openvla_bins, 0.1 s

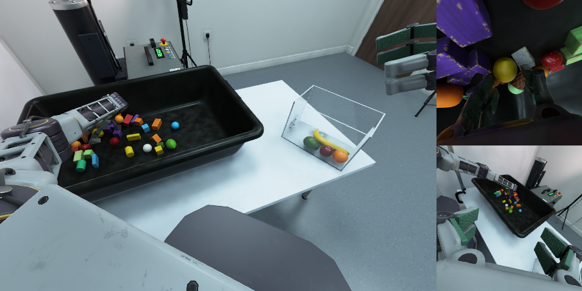R 284 -142 331, -78 9 62, 42 -65 63, 112. L -612 -81 936, -74 42 52, -3 75 -66, 56. Camera 705, 0 -66 -75

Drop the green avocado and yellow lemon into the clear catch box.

128 128 128 128 128 128 255 128 128 128 128 128 128 80
